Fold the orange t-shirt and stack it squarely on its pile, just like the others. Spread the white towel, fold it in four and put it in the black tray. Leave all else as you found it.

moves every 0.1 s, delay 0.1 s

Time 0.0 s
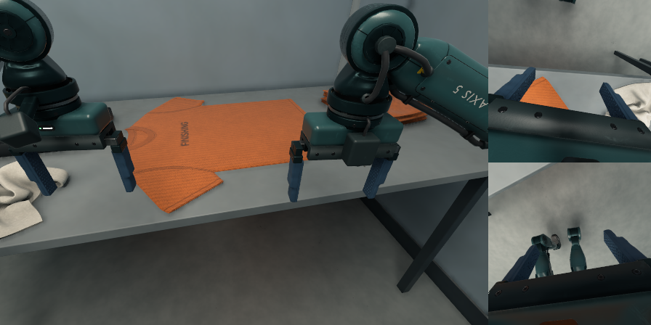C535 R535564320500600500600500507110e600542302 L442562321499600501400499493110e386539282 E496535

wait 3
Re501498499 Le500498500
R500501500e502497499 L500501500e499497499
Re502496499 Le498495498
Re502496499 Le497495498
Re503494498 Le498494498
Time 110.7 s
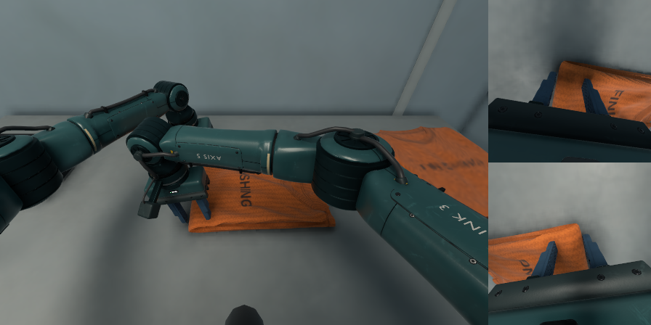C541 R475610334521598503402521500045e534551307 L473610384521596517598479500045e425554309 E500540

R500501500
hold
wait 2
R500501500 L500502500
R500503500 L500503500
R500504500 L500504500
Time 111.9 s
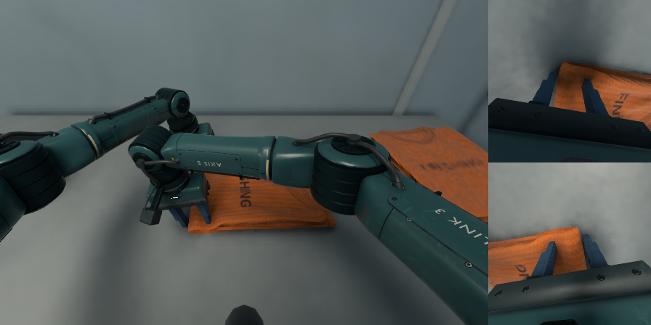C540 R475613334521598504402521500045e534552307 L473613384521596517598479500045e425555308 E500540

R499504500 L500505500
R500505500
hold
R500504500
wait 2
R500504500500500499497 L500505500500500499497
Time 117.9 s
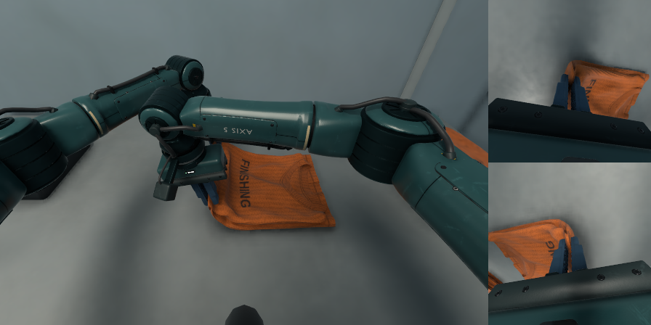C541 R485595334521597509402521500008e546543311 L483595384520595522598480501007e428548310 E500540

R502492500501500500500e502488500 L503492500e500495500
R501497500e501494500 L501497501501500500500e499496500
L500499501
L500501500
hold
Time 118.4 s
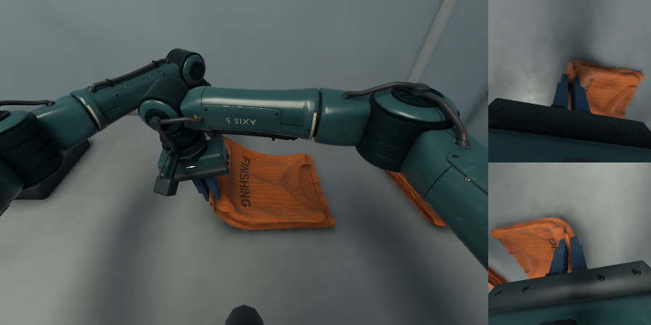C541 R485592334521597510402521500008e547538311 L484592384520595524598480500007e428546310 E500540

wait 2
R500500500
R500499500 L500499500
R502495500 L501496500
R504491500501500500500 L503491500501500500500
R506486500 L506485500502499499500
R507481500502499499500e507482499 L508481500502499499500
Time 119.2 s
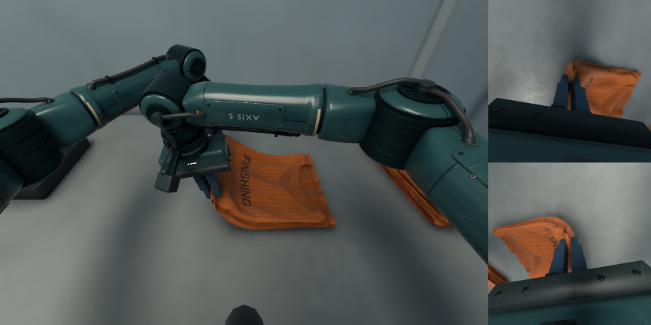C541 R487589334521597511402521500008e548537311 L485590384520595525598480500007e428545310 E500540

R508478500e507474498 L508478500502500499500
R509477500502500499500 L509476500503500500500
R509476500502500499500e507478497 L509475500503499500500
R509476500e507477496 L509477500503499499500
R509476500502500499500e508477495 L509476501
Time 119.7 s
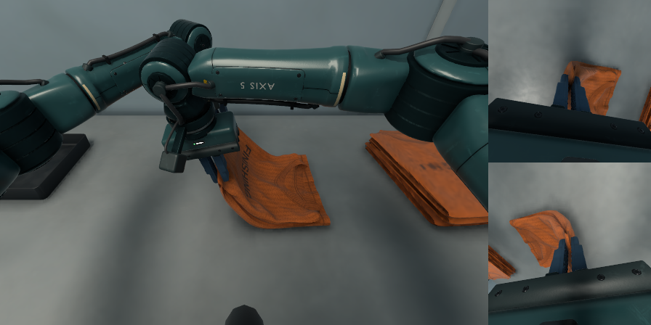C541 R491577334522596515402522500008e552526310 L489577384520593529598479501007e430540311 E500540

R508476500502499499500 L509476500502500499500
R509476500502499499500e506481495 L509476500503499499500
R509476500e507477493 L508476500503499499500
R509476500502500499500e506479493 L509476500503500499500
R509477500502500499500e506483494 L509477500503500499500
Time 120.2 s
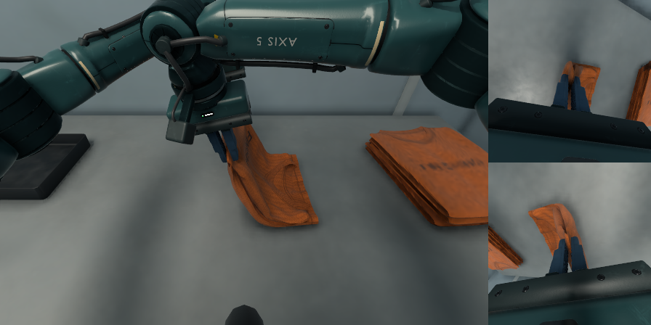C541 R496565334523596518403523500008e556515307 L494565384522592534597477500007e432534311 E500540

R508479500502499499500e506483493 L508479500
R506483500e504481491 L507482500502499500500
R505487500501500499500e503486493 L505486500
R503490500e502492496 L503490501
R502495500 L502495501501500499500
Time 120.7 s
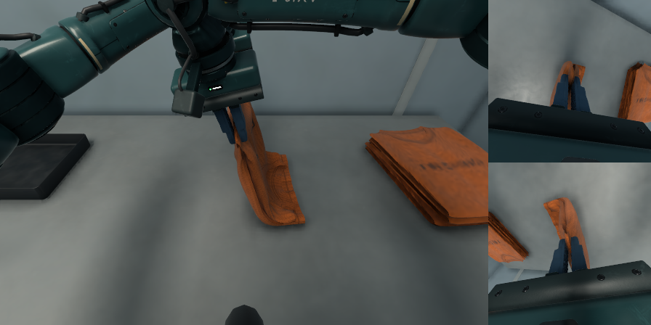C540 R499555334524595520403524500008e558506304 L497555384522590537597476500007e436528311 E500540

hold
hold
hold
R500499500
hold
R500497500 L500498500
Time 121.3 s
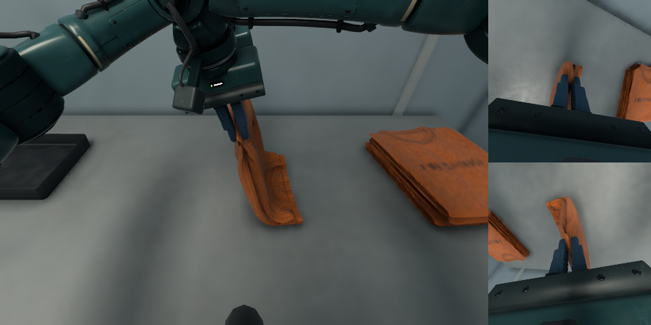C541 R499555334524595520403524500008e559505303 L498555384522590537597476500007e436528311 E500540

R500492500e501491500 L500492500e500491500
R500484500e501483500 L500483500e500482500
R500477500501500500500e500477500 L500476500e500476500
R500473500e500476499 L500474500e502475500
R500473500e500476499 L500474500e502476500
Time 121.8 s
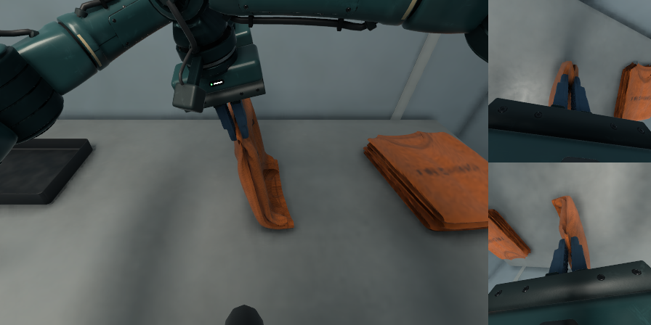C540 R499554334524595521403524500008e559505303 L498554384522590537597476500007e436527311 E500540

R500476499e500477499 L500476500e501478500
R499478500e500478500 L500478500e500479500
R499478500e500478500 L500478500e500478500
R500478500e500478500 L500479500e500478500
R500479500e500478500 L500479500e500479500
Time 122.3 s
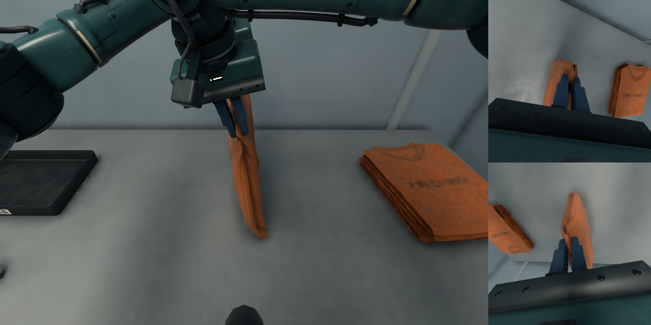C541 R499553334524595521403524500008e558505303 L498553384522590537597476500007e437527311 E500540

R500479500e500478500 L500479500e500479500
R500481500e500479500 L500481500e500479500
R500485499e501482501 L499485500e498482500
R500492499e501489501 L500492500e498489500
R500497500e501496501 L500498500e500497500
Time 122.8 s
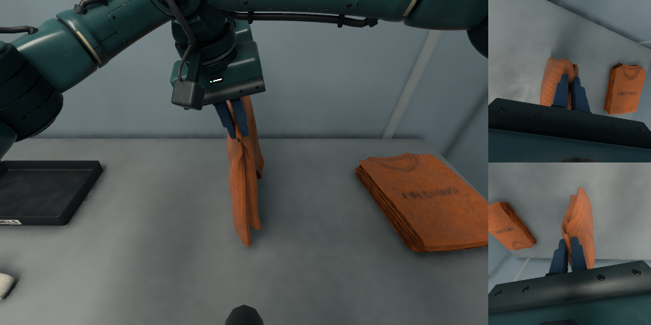C541 R499554334524595521403524500008e558505303 L498554384522590537597476500007e436527311 E500540

hold
hold
hold
hold
hold
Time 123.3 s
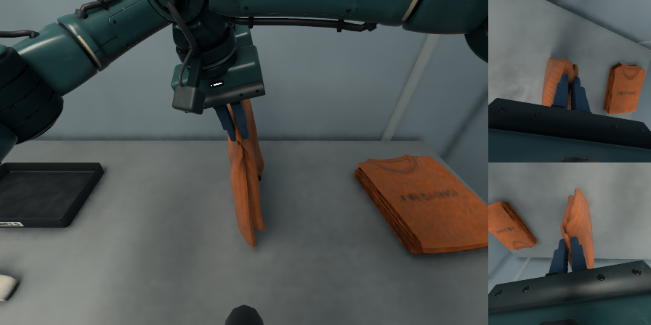C541 R499555334524595521403524500008e559505303 L498555384522590537597476500007e436528311 E500540

R500500500
hold
R501500500500499500500 L499499500500499500500
R503499500500497499500 L498499500500497499500
R507498500500495498500 L497498500499495497500
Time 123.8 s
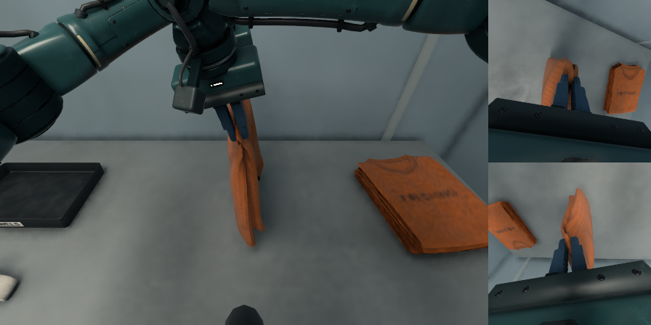C541 R499555334523595521403524500008e559505303 L498555384522590537597476501007e436528311 E500540

R510497501500492496500 L495497499499492496500
R512496502500489495500 L493496499499490496500
R514496502501487495500 L492496499499489495500
R515496503501487495500 L493496499498488494500
R516496504500487495500 L494496498498487494500
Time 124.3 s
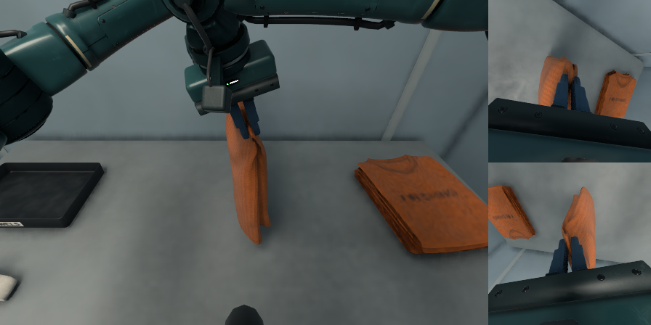C541 R505553335526593525406530484008e563504303 L495553384523589539594469515007e432528310 E500540

R516496506500487494500 L494496498498487494500
R515496506500487495500 L495496499499488495500
R515496506501486495500 L496496499499488495500
R516496506501486495500 L497496499498487494500
R516497507501487494500 L498496498498487494500
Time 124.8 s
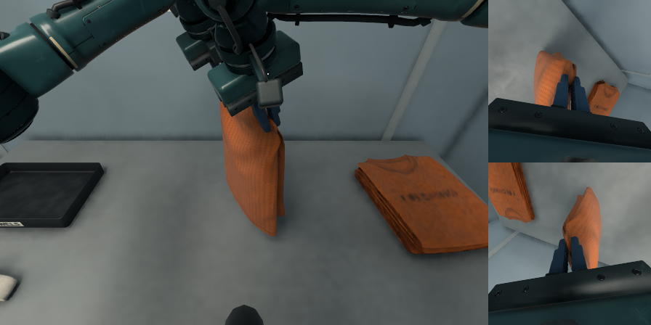C541 R513551338527591532416539463008e571504301 L492551383523588542585461536007e429528310 E500540

R516497508502487495500 L499497498499489493500
R516496509503487495500 L500497498501490493500
R516496510504487495500 L500497498501489493500
R516496512504487496500 L501497497501489493500
R516497514504487496500 L501497498501490492500
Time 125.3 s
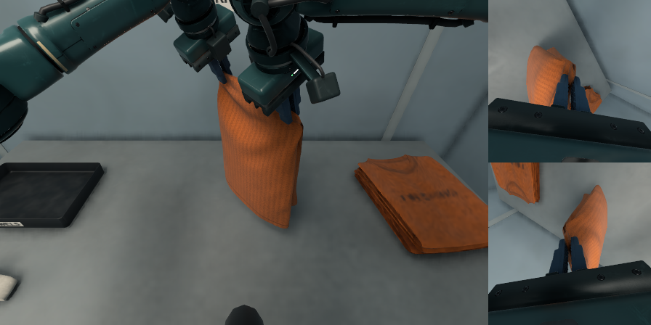C541 R521550342527586543431548446008e579504299 L492549382524585546570452553007e425529309 E500540

R516497515504487496500 L500497498501490492500e491500498
R516497516504487495500 L500497498501490492500
R517497516504487495500 L501496498501490493500
R516497517504487495500 L502497498500490493500
R516497518504487496500 L502497498500489492500
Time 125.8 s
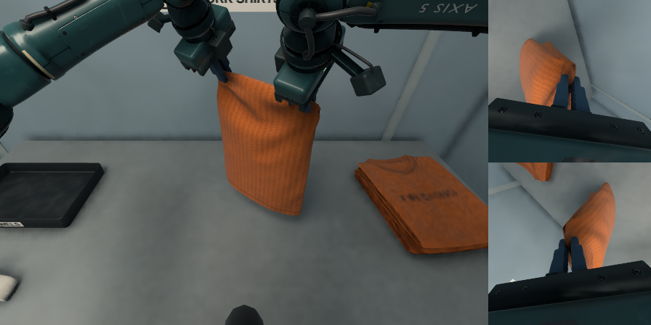C540 R530548350522581554449557436007e589506296 L492548381527581553552442563007e421530308 E500540

R516497519504487496500 L501497499501489492500
R516497519504487496500 L501497499502490493500
R516498519505488496500 L502498500503491494500
R516498520507489496500 L503498500505491494500
R516498521507489496500 L505498501506491495500
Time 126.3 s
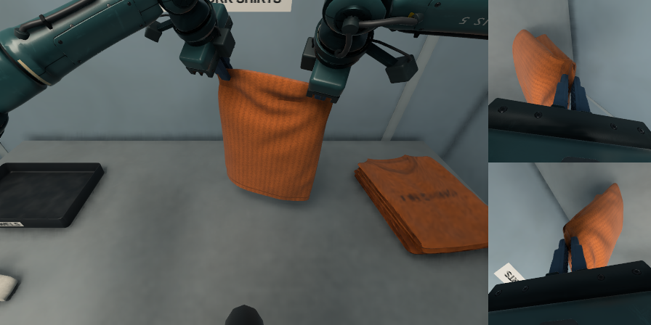C541 R539547360514575564469565431007e599509292 L493547380527576560531435569007e419532308 E500540

R516497521507489497500e515506491 L508498502507491495500
R516497522507490497500 L510498503507491495500
R516497524507490497500 L512498502506492495500
R516498525507490497500 L513497503506492495500
R516498526507490497500 L514498504507491495500
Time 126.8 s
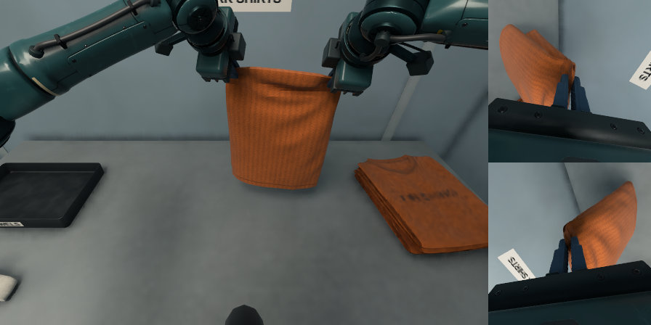C540 R547546372505566575486575435007e606514288 L497546381523566572514425564007e421533308 E500540

R516498526507489496500 L515498504507491495500
R515498526507490496500 L515498504506492496500
R513499524507491497500 L514498504506493496500
R511499520506493498500 L512499504505493497500
R508499515504494499500 L508499503504495497500
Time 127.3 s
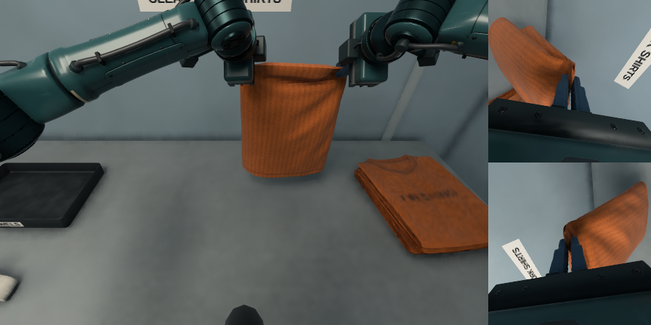C541 R555545385494556582502583444007e611519287 L505545383517555582499417556007e428534310 E500540

R505498510503496499500 L506499501503497498500
hold
R501499501 L501499500
hold
R500500500
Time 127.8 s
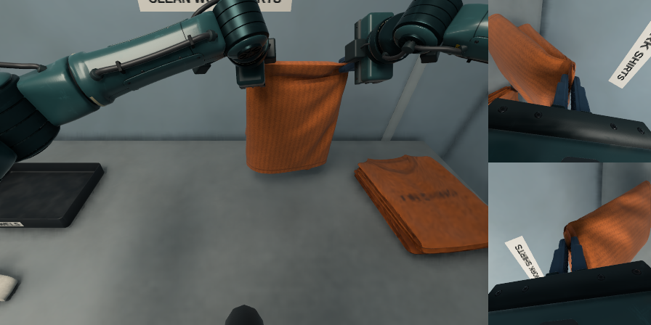C541 R558544390490553584507585447007e611521287 L508544384514551585494415553007e432535311 E500540

hold
hold
hold
hold
hold
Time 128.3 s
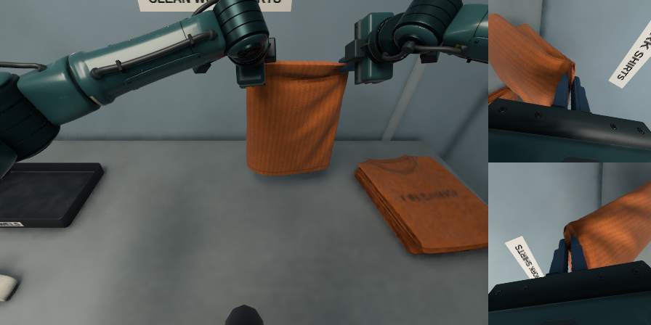C541 R558545390490553584506585447007e611521287 L508544384514551585494415553007e432534311 E500540

hold
hold
hold
hold
hold
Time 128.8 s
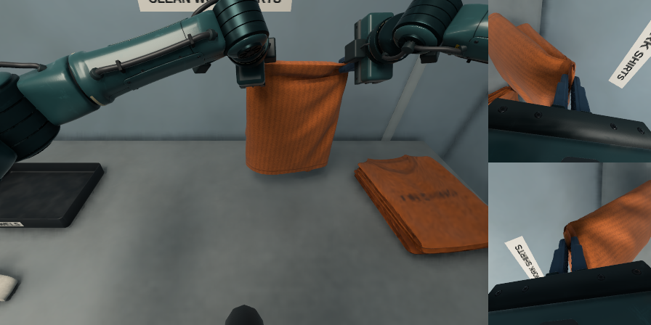C541 R558545390490553584506585447007e611521287 L508544384514551585494415553007e432534311 E500540

hold
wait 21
B500497500
B500493500
B500489500
B500485500
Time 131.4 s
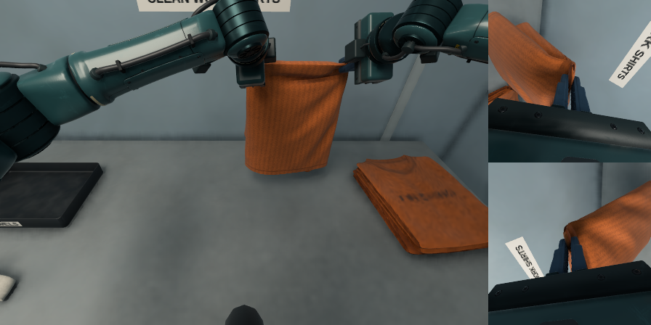C541 R558545390490553584506585447007e611521287 L508544384514551585494415553007e431534311 E500540

B500482500
B500478500
B500475500
B500472501
B500470501
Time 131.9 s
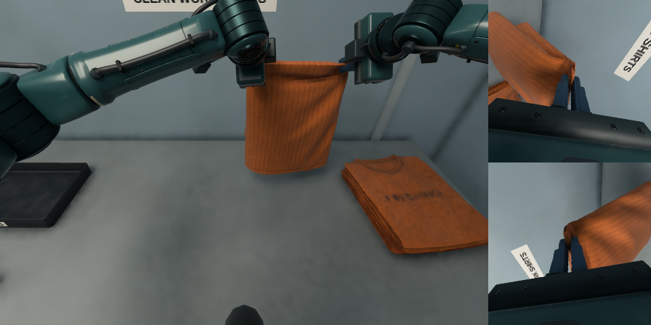C541 R558545390490553584506585447007e610521287 L508544384514551585494415553007e430534311 E500540

B500467500
B500465500
B500464500
L500500500 B500463500
B501461500
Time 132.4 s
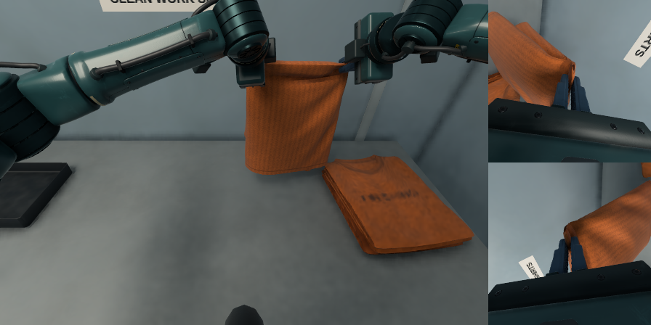C541 R558545390490553584506585447007e609521287 L508544384514551585494415553007e430534311 E500540

B501460501
B500460501
B500461500
B500461500
B500462500
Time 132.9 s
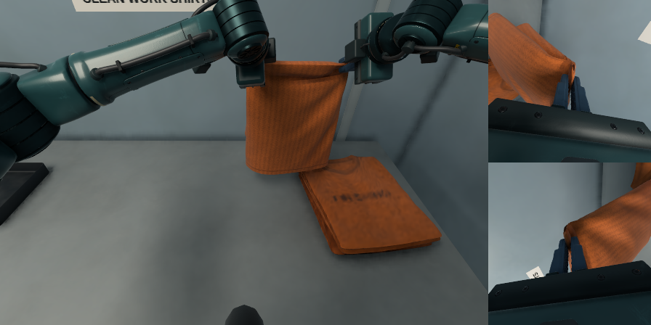C540 R558544390490553584506585447007e609521287 L508544384514551585494415553007e430535311 E500540

B500463501
B500465500
B500467500
B500470500
B500472501
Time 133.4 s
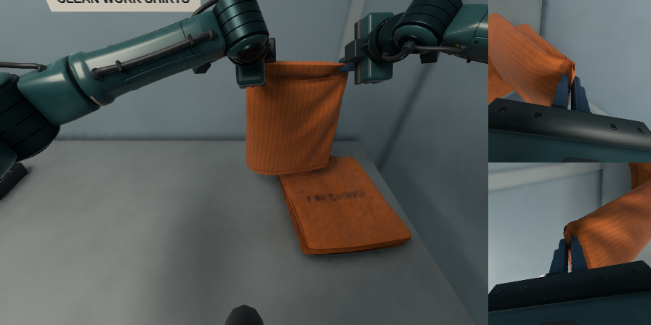C541 R558545390490553584506585447007e610521287 L508544384514551585494415553007e430535311 E500540

B500475501
B500478500
B500481500
B500485500
B500489500
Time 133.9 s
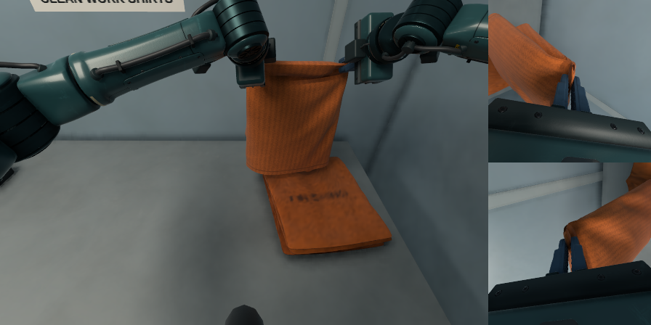C541 R558545390490553584506585447007e610521287 L508544384514551585494415553007e431535311 E500540

B500493500
B500496500
hold
hold
hold
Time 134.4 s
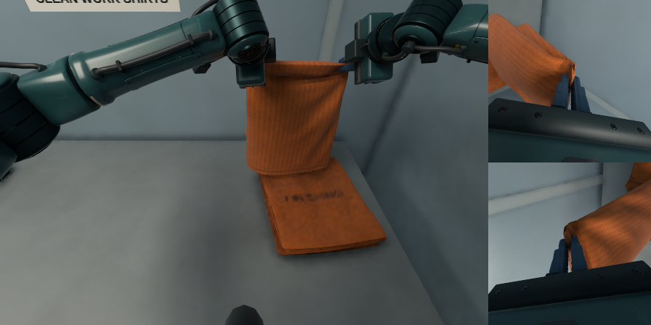C541 R558545390490553584506585447007e611521287 L508544384514551585494415553007e432535311 E500540

hold
hold
hold
hold
hold
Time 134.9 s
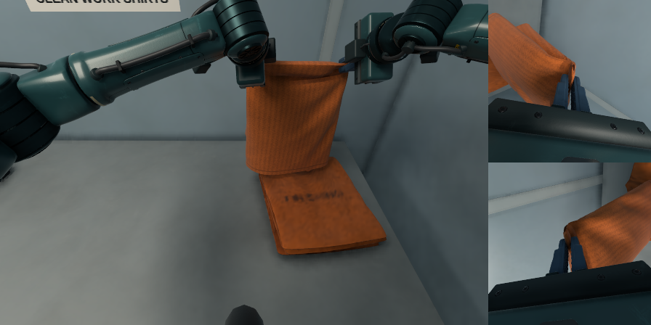C541 R558545390490553584506585447007e611521287 L508544384514551585494415553007e432535311 E500540

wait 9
R502500504 L502500504501500500500
R503500508501500500500 L503500508502501500500
R505501513502501500500 L505501513503502499500
R506501516503501499500 L506501516504502499500
R507501519504501499500 L507501518505502499500
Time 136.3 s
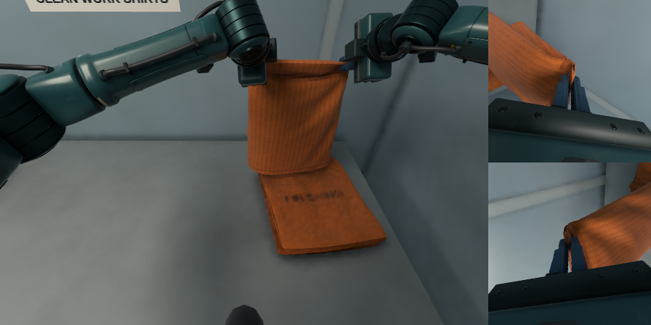C541 R559545394491552585506586449007e610521288 L509545388516549586495414550007e433535311 E500540

R508501520504501499500 L508501520506502499500
R509501520503501499500 L508501521506503499500
R508500521503501500500 L508501520506503499500
R508501521504502500500 L507500520506503499500
R508501520 L508500520506502499500
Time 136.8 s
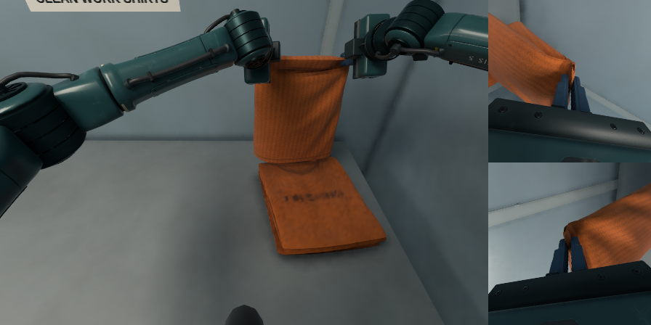C541 R563545405493547588505588453007e607524292 L514545399520540589496409542007e438538312 E500540

R509500520503501499500 L508500521506502499500
R508500520504501499500 L508501520506503499500
R508501518504501499500 L506501518506503499500
R506501516503501500500 L506501515505502499500
R505500512502501500500 L504500511504501499500
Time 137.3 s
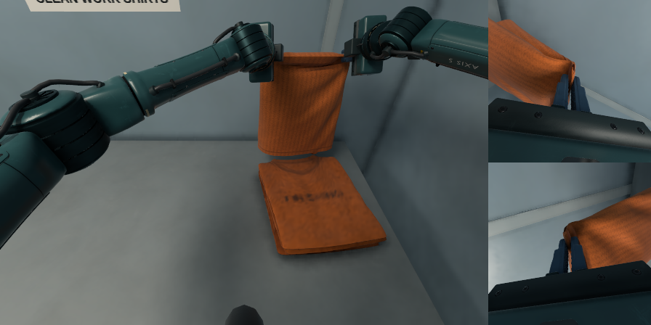C541 R568546415495542591506591458007e602526296 L518546409525531592496406533007e445540312 E500540

R503499508 L503499508
R502499504 L501499504
hold
hold
hold
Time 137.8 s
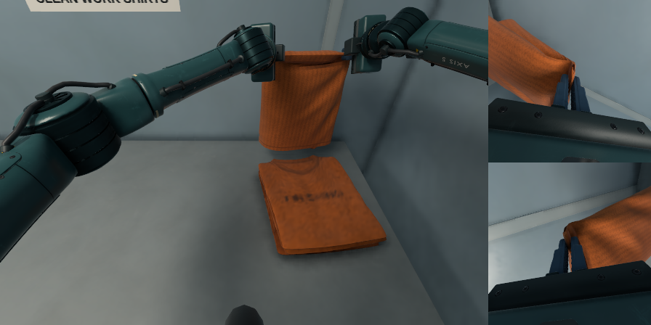C541 R569546418496541591505591459007e599527298 L519546412526529592496405531007e448540312 E500540

hold
hold
R500500500501500500500
hold
L499499500501501500500
